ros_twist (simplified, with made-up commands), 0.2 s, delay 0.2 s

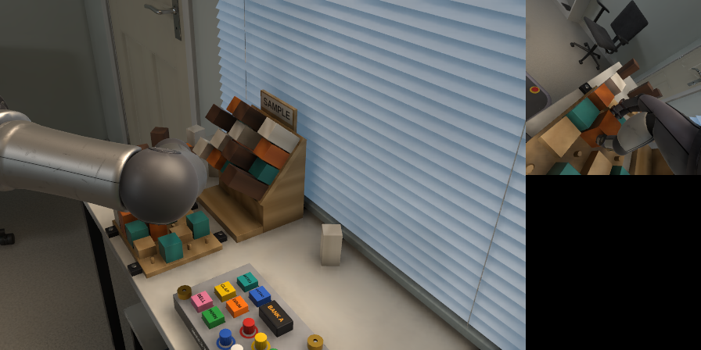R 342 -44 785, -1 2 -100, 3 100 2, 30, tips 12 18 104, 19 60 105, 5 60 105, -8 36 48. Base. Camera 53 -878 1390, 48 71 -51, 83 -56 0

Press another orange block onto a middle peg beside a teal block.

twist: {linear: {x: 0.000, y: -0.001, z: 0.017}, angular: {x: 0.00, y: 0.00, z: 0.00}}
gripper: {position: 0.015}
thumb: {thumb_x: 0.000, thumb_y: 0.000, thumb_z: 0.000}
index: {index_x: 0.000, index_y: 0.000, index_z: 0.000}
middle: {middle_x: 0.000, middle_y: 0.000, middle_z: 0.000}
ring: {ring_x: 0.000, ring_y: 0.000, ring_z: 0.000}
cmd_vel: {linear: {x: 0.000, y: 0.000}, angular: {z: 0.00}}
